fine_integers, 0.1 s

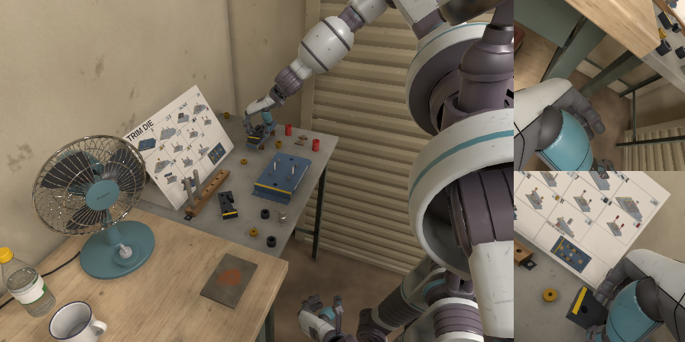R 592 -516 962, 0 -1 -100, 100 -4 0, 32, tips 21 33 153, 30 87 155, 6 84 155. L 221 25 778, -20 -90 -39, -87 -2 49, 40, tips 21 -27 153, 30 -88 155, 6 -88 154. Base. Camera 211 596 1695, 26 -74 -62, -95 -31 -4
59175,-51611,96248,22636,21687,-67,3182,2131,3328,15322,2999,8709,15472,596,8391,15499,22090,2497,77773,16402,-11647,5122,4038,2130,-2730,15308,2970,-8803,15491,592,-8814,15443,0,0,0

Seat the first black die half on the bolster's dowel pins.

54968,-47901,96748,22885,21546,-23,1697,2428,6417,14322,2937,6636,14882,641,7296,15068,22064,2499,77781,16408,-11649,5126,4038,2066,-2711,15311,2972,-8805,15493,591,-8817,15447,-14,-7,-2
